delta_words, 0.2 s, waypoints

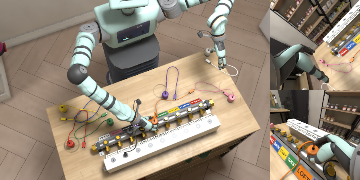R 37 1471 444, 49 79 36, 59 0 -81, 27, tips 15 18 104, 21 56 105, 6 59 105. L 347 1293 707, 0 100 0, -37 0 93, 81, tips 13 10 103, 18 -89 104, 3 -90 105. Base. Camera 1572, -4 92 39, 100 4 0

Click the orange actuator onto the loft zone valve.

R down 8 tipaway 0 close 15t502528491i497487496m498486495 L near 1 tipaway 0 B500500500
